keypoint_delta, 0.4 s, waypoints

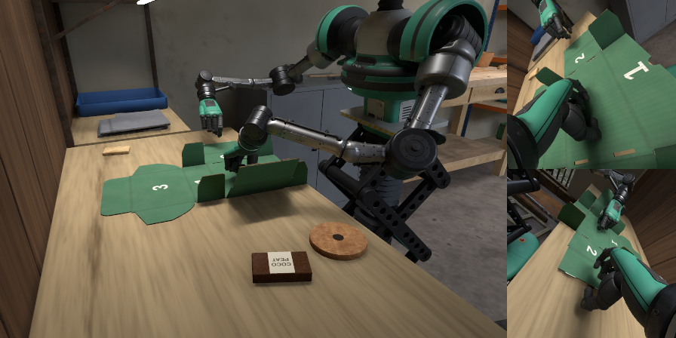R -130 370 1125, 5 99 -13, 29 -14 -95, 27, tips 16 18 107, 16 76 108, 6 44 74, -10 40 66, -21 39 60. L -24 404 840, 0 100 -1, 45 0 -89, 24, tips 15 -19 106, 17 -73 106, 6 -44 73, -10 -40 65, -21 -40 58. Base. Camera 1241, 0 40 92, 100 1 0

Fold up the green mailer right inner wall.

R501537493502499497499501506t500500500i500501501m500500500r500500499l501500499 L500511501505500497501500505t501501500i499498502m500500500r500500499l500500500 B500500500
